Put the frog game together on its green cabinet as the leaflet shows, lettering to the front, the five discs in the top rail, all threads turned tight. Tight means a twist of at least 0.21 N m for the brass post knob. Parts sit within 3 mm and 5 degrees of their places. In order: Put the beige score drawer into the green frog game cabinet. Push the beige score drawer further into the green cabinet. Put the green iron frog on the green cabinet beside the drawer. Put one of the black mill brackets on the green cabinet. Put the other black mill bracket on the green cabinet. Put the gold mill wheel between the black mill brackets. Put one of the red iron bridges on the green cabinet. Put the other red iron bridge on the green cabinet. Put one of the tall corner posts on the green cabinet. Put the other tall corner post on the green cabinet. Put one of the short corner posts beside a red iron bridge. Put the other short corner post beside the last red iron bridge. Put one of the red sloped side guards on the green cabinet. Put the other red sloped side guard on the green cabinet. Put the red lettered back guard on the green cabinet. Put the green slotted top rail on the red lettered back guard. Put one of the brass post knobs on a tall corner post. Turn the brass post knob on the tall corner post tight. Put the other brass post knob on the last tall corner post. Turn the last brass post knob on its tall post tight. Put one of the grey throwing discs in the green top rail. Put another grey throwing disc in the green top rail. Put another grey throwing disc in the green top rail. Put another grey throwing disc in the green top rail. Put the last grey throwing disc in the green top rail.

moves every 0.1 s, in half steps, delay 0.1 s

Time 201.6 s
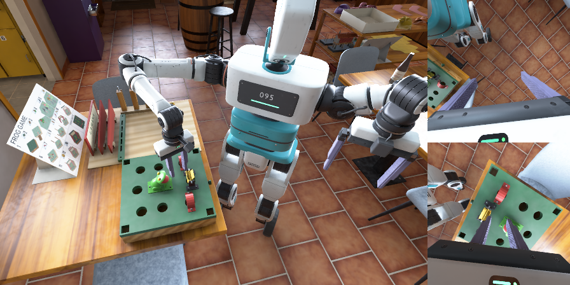C547 R468682391500600499418500443044e425611458 L599630347500600500591500459128e666573381

R449488588502506501500
R448488590503506499500
R448488590503506499500
R448490590502506501500
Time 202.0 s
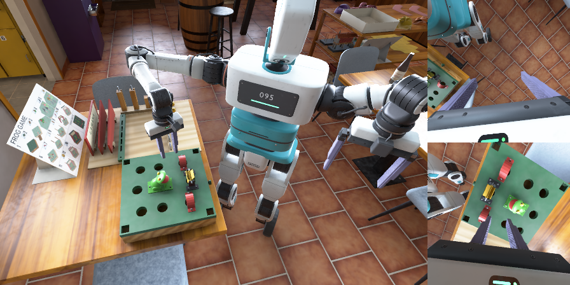C547 R456680411501600499415500447044e427616484 L599630347500600500591500459128e666573381

R448490590502506501500
R448490590502506501500e550540598
R448490590502506501500e555544592
R448490590503506499500
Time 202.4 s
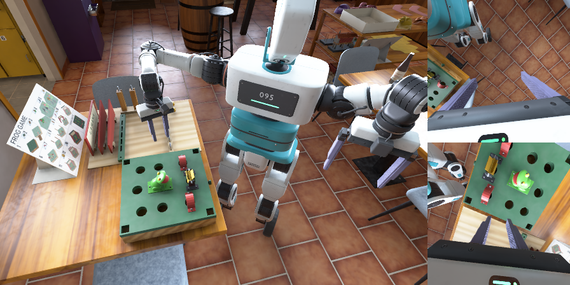C547 R445677431500600499413500451044e439625508 L599630347500600500591500459128e666573381

R448490590504506500500e559518574
R448490590503506502500e562496568
R445490591502506501500e565474563
R446492589502508501500e565458559
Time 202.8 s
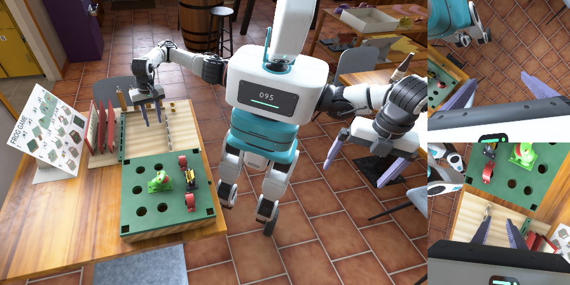C547 R434675451501600499411500455044e454626524 L599630347500600500591500459128e666573381

R448492590502508501500e563450550
R448492590502506501500e560448540
R448492590502506501500e550462529
R448494590502506501503e537486519
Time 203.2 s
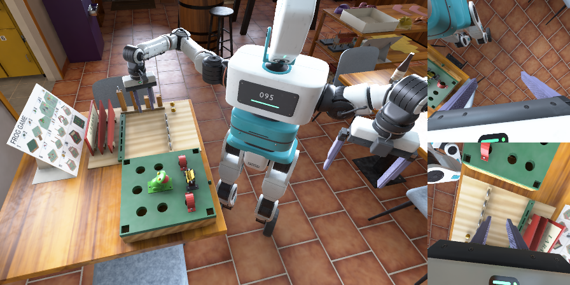C547 R422673472501600500408501460044e467616533 L599630347500600500591500459128e666573381

R447494587502506501500e527498513
R449496588502506501500e522498510
R448496590501508503500e515498506
R448498590502508501500e505502503
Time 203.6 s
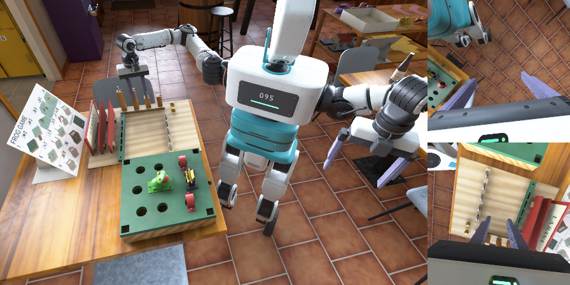C547 R411672492501600500406500465047e472615535 L599630347500600500591500459128e665574382

R448500590502506501500
R448502590502506501500
R449504588502508501500
R447506587502508501500
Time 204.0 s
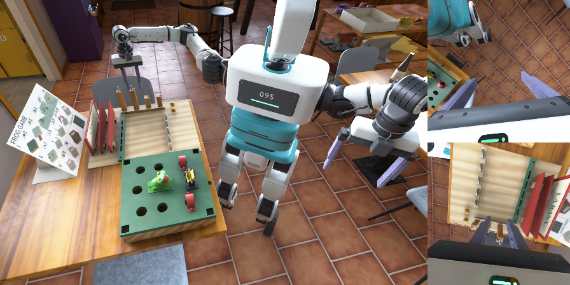C547 R400672512501600499405500470047e470615535 L599630347500600500591500459128e666573381

R448514586502506501500e470502485
R452520579502506501500e471510483
R464528558
R477536535502502501500
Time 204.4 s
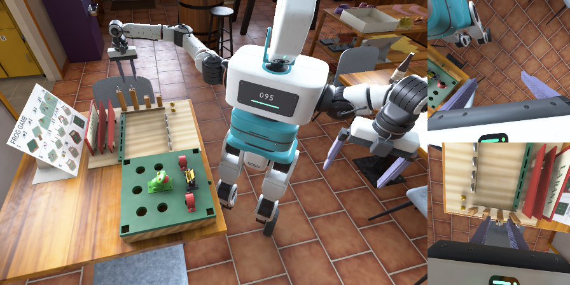C547 R389675531501600499403501475047e463616531 L599630347500600500591500459128e665573382

R487534515
R495524504
R498512499
hold
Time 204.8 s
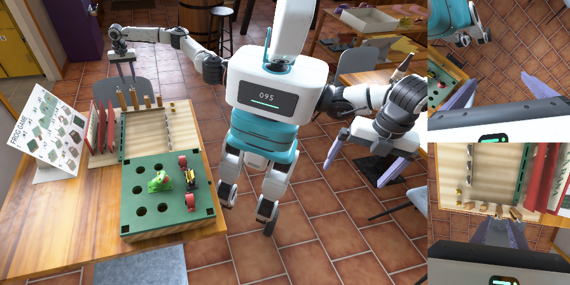C547 R387682534501600500403501475047e462617530 L599630347500600500591500459128e665573382

hold
hold
hold
R503512499500502500500
R503524499500504500500
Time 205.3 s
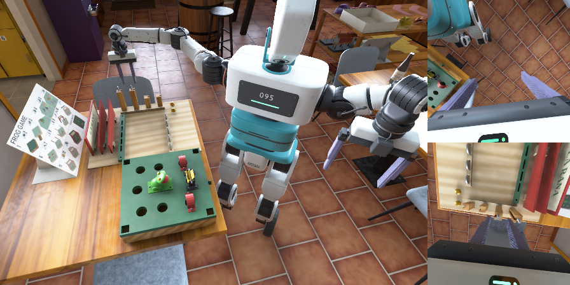C547 R387682534500600500403500476047e462618531 L599630347500600500591500459128e665573382

R500538500
R500550500
R500556500e503528499
R500556500
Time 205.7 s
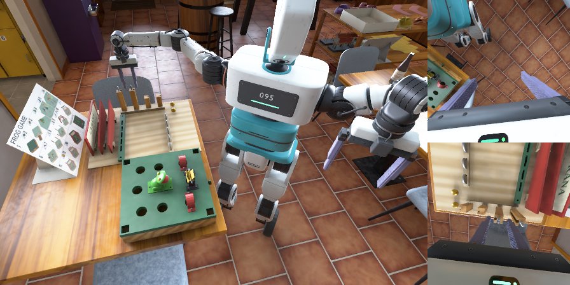C547 R387692534501600500403501477047e462622531 L599630347500600500591500459128e665573382

R500550500
R500538500
R500526500
R500518500
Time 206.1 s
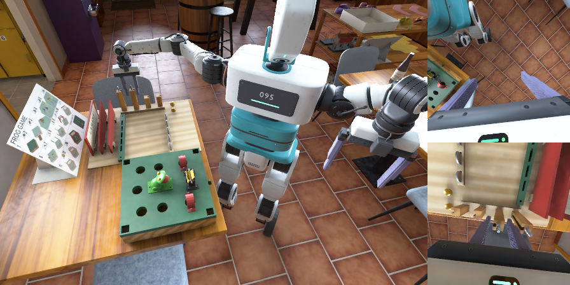C547 R388702534501600500403501477047e462625530 L599630347500600500591500459128e666573381

hold
R500502500
R500500500500500500460
R500500500500500500460
R500500500500500500460
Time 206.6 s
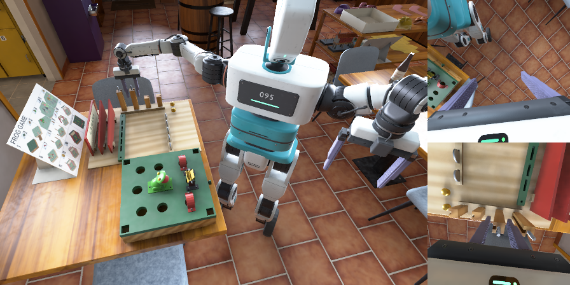C547 R387704534500600500403500477047e462626530 L599630347500600500591500459128e666573381

hold
R500500500500500500460
R500500500500500500472
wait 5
R500486500
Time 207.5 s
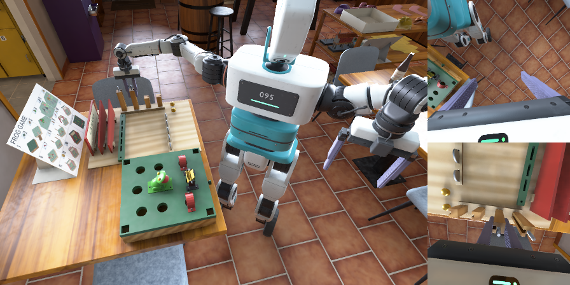C547 R387704534500600500403500477028e462626530 L599630347500600500591500459128e666573381

R501470498
R503456488
R504446472e510486506
R511448444
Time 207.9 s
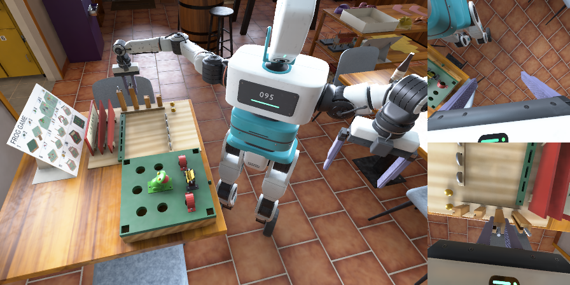C547 R388696532500600500403500477028e463622531 L599630347500600500591500459128e666573381

R516458417
R519468403
R520476398
R520482398e490500494
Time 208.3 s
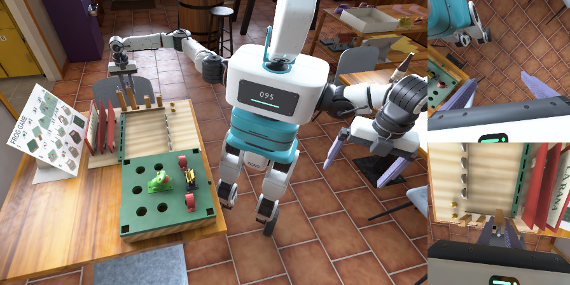C547 R391687513500600501403500477028e464619532 L599630347500600500591500459128e666573381

R521484396e483504490
R519484395e476500486
R518484397e470498480
R521486396e466500475
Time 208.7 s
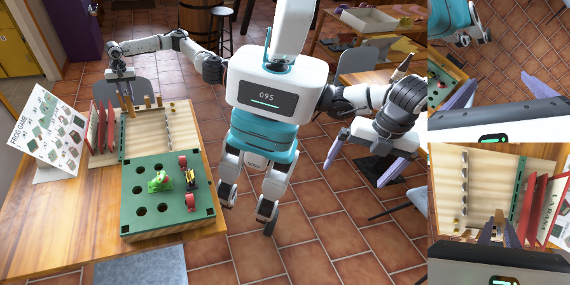C547 R395684490500600501403500477028e459619528 L599630347500600500591500459128e665573382

R521488396e462500473
R521488396e457500466
R521488396e454500460
R518488397e452500456
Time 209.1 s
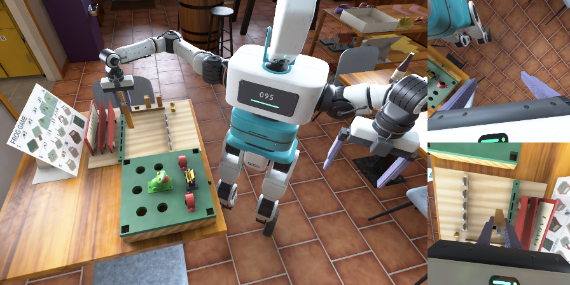C547 R400681467500600500403500477028e449619521 L599630347500600500591500459128e666573381

R518488397
R521488396
R521488396
R521488396
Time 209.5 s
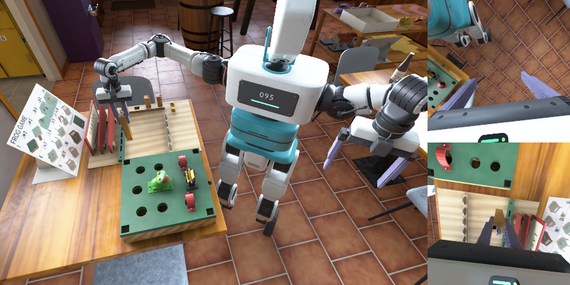C547 R404678444500600501403500477028e438618507 L599630347500600500591500459128e666573381

R521488396
R521490396
R520490398
R520492398
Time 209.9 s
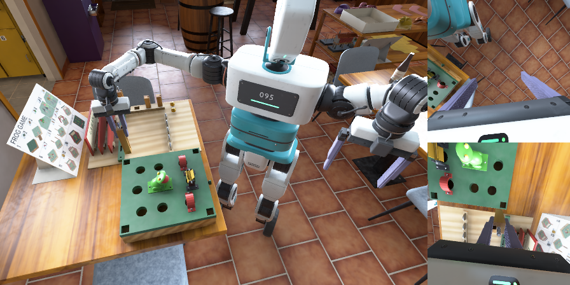C547 R409676421501600501403501477028e429618489 L599630347500600500591500459128e666573381

R521492396
R521494396
R521494396e491492404 Le498500499
R521496396
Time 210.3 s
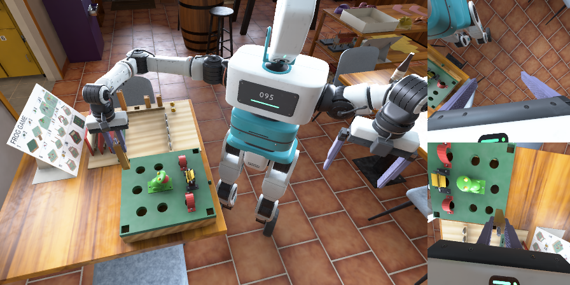C547 R413674397501600501403501477028e425618467 L599630347500600500591500459128e665573382

R519494395
R521498396
R521500396
R521502396
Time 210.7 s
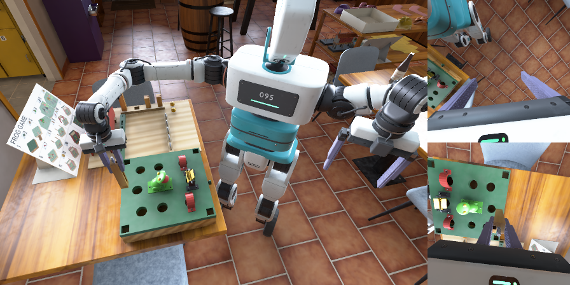C547 R418673374501600501403501477028e427617444 L599630347500600500591500459128e665573382

R520504398
R520510398
R519516403499498502500
R515528423
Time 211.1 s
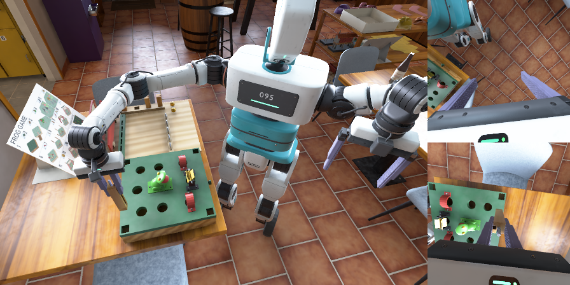C547 R422675351501600501403501477028e438617421 L599630347500600500591500459128e665573382

R509534445
R503530471
R500520493
R497512501
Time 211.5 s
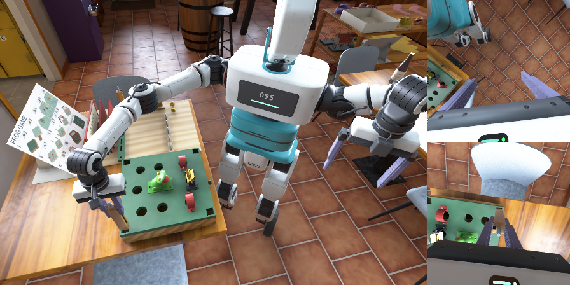C547 R424682341500600501403500476028e444619413 L599630347500600500591500459128e665573381

R497506501
R500502500
hold
hold
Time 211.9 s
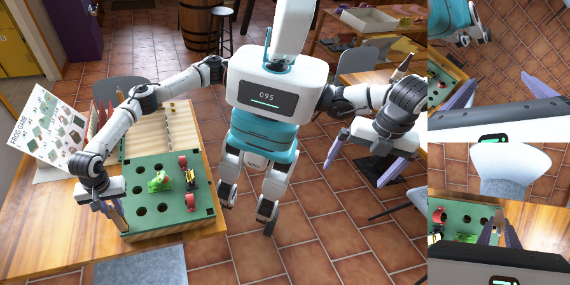C547 R424683341500600500403500476028e444619413 L599630347500600500591500459128e666573381

hold
hold
R500504500
R499508502499500502500
R499508502
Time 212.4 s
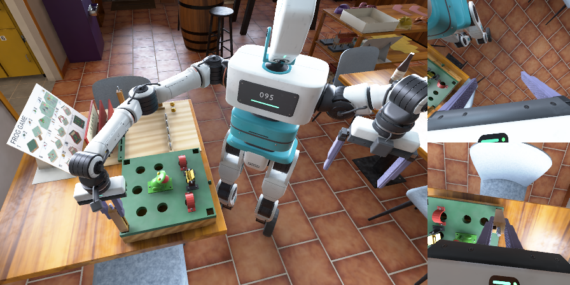C547 R424684341500600500403500476028e443620414 L599630347500600500591500459128e666573381

R500508500
R500510500
R500512500
R500516500
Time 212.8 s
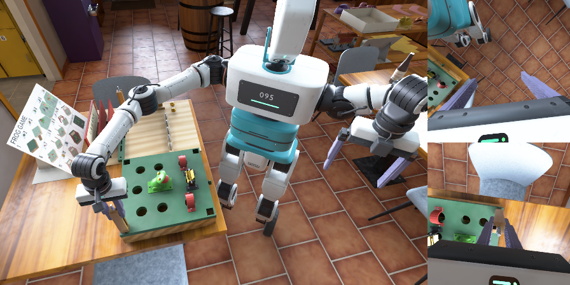C547 R424686341500600500403500476028e443621414 L599630347500600500591500459128e666573381

R500522500
R500522500
R500516500
R500508500
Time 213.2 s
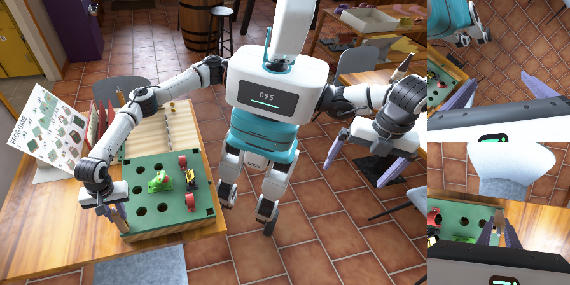C547 R424690341500600500403500476028e443623414 L599630347500600500591500459128e666573381

hold
hold
R500504500500500500514
hold
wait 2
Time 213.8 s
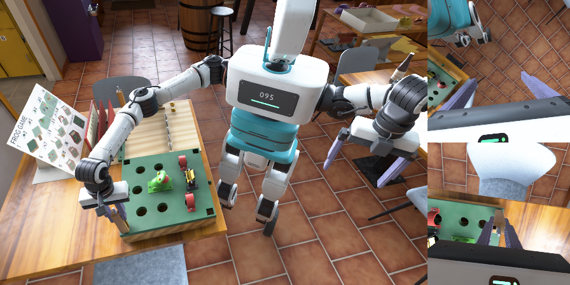C547 R424691341500600500403500476042e443623414 L599630347500600500591500459128e666573381

hold
hold
hold
hold
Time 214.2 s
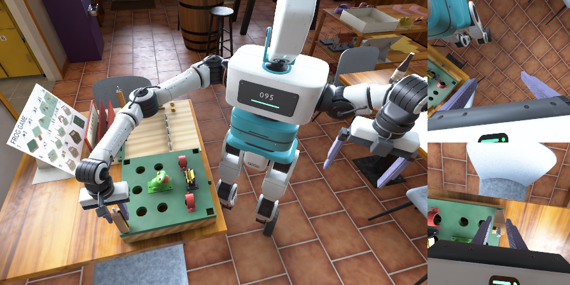C547 R424691341500600500403499476042e443623414 L599630347500600500591500459128e666573381

hold
hold
hold
hold
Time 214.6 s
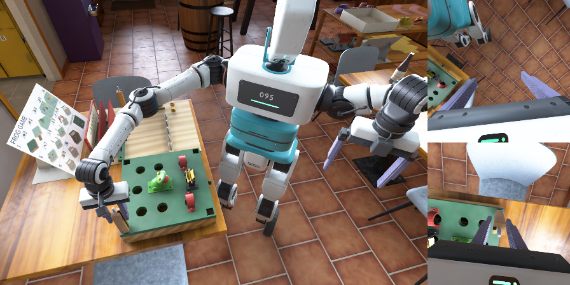C547 R424691341500600500403499476042e443623414 L599630347500600500591500459128e666573381

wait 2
R500486500
R500468500
R500442500
R499424502
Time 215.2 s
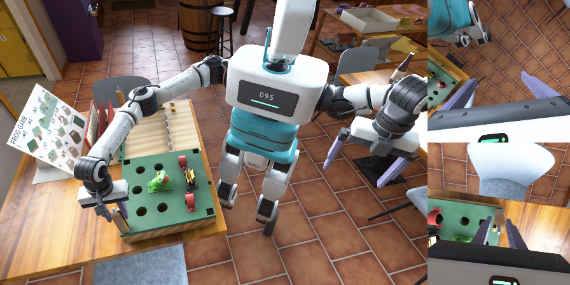C547 R424686341500600500403500476042e443620414 L599630347500600500591500459128e666573381

R498424503500502500500
R496434511500504500500
R487450539500510500500
R477466572501518498500
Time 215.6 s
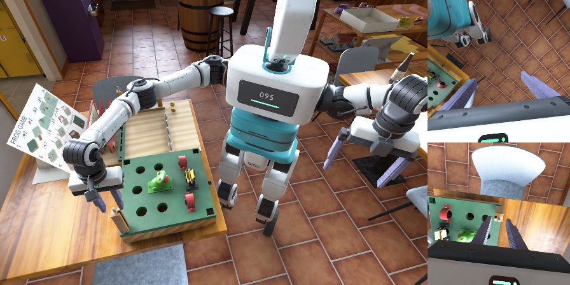C547 R423670343499600499402499479042e440613418 L599630347500600500591500459128e666573381

R471484594501524498500
R470494600500526500500
R470502603501526498500
R469506605501526498500
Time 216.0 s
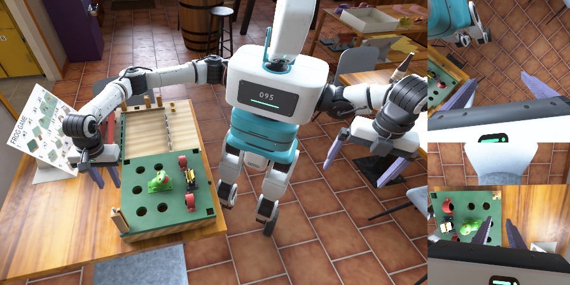C547 R417666364499600499400499497042e429615440 L599630347500600500591500459128e666573381

R468508604501526498500
R469508602501526498500
R470506603501526498500
R469504605503526499500
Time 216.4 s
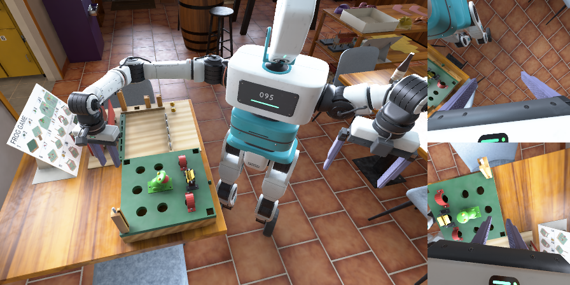C547 R410668387500600499402500517042e425617463 L599630347500600500591500459128e666573381

R469504605503524499500
R470504603501524498503
R470502603501524498500
R470500603500524500500
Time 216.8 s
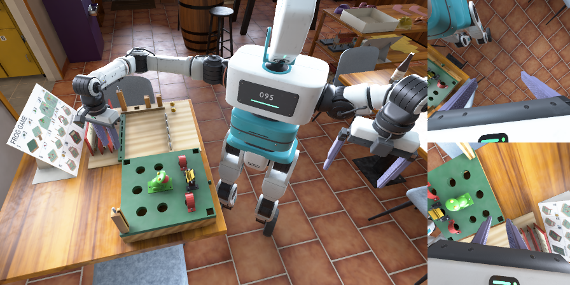C547 R404669411500600499407500536042e427618483 L599630347500600500591500459128e666573381

R470502603502522501500
R470502603503522499500
R470502603501524498500e530504568
R470500603500524500500e533510563 Le500502500
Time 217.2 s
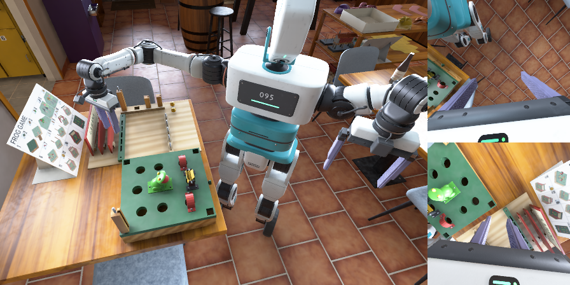C547 R397669434500600500415500552045e434618500 L599630347500600500591500459128e665573382

R472500604502522501500
R470502603502522501500
R470502603501524498500
R470502603501524498500e532506537
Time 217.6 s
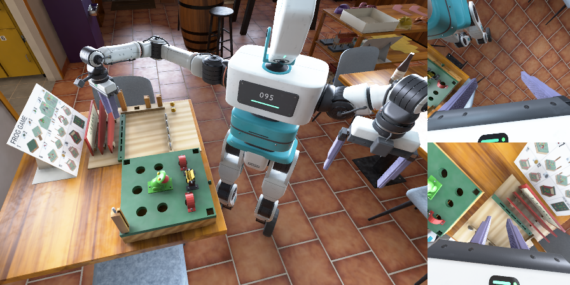C547 R391670457500600499425500567045e441619512 L599630347500600500591500459128e665573381

R470504603502524501500e530502536
R469504605502524501500e528488532
R469502605502524501500
R469504602502524501500
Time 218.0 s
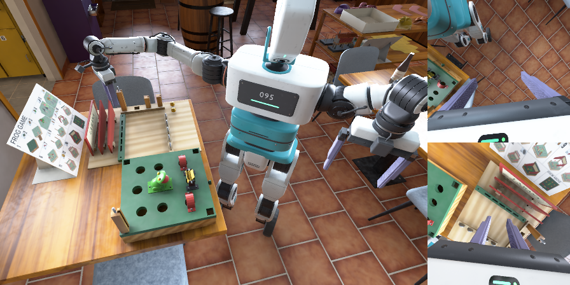C547 R384670481501600500439501579045e448618519 L599630347500600500591500459128e666573381

R469504602502524501500
R469504602502524501500
R470506603502526501500e500500500
R470510603502526501500e492502493
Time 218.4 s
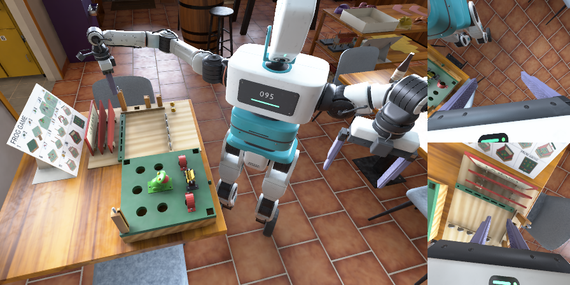C547 R378671504501600500455500590045e449617521 L599630347500600500591500459128e666573381

R470516600502524501500e489500487
R470520591502522501500
R478530570502518501500
R485536547502512501500
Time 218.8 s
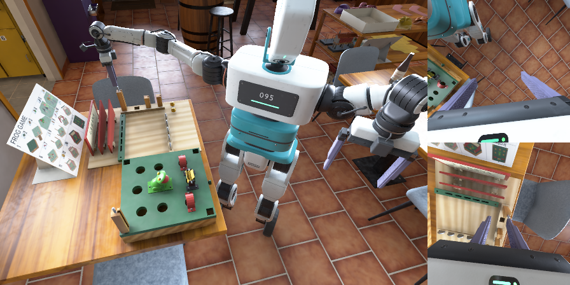C547 R372675525501600499473501596045e445617516 L599630347500600500591500459128e666573381

R491532523
R495524504
R498514499
hold
